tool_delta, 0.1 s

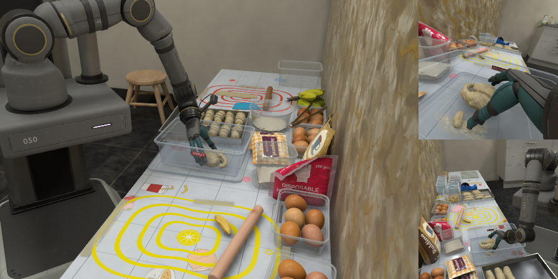R 4 521 945, 53 80 -26, -32 -10 -94, 81, tips 13 -10 103, 18 89 104, 3 90 105. Camera 551, 1 45 89, 100 -1 0

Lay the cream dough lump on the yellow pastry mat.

R499499502500500500500t500500500i500500500m500500500
